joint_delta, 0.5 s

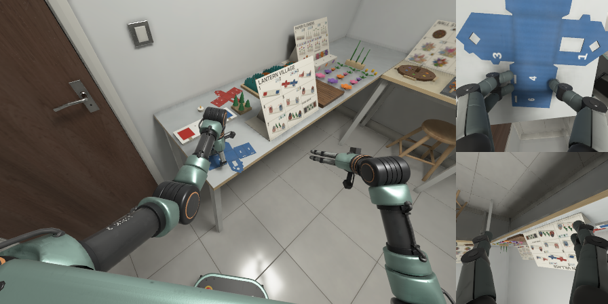R joints 6 27 118 21 -74 -77, 580 -330 134, 73 0 -68, 0 100 0, 126, tips 0 -75 146, 12 74 147, -12 74 147. L joints 41 -14 57 -10 -99 40, 613 116 13, 1 0 -100, -84 -54 -1, 56, tips 0 36 142, 12 -37 143, -12 -37 143. Torso joints 688. Base. Camera 126 8 646, 64 8 -77, 13 -99 0

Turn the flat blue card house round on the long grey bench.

R500501501501499501500t500500500i500500500m500500500 L497499508498493498485t500493500i500505499m500505499
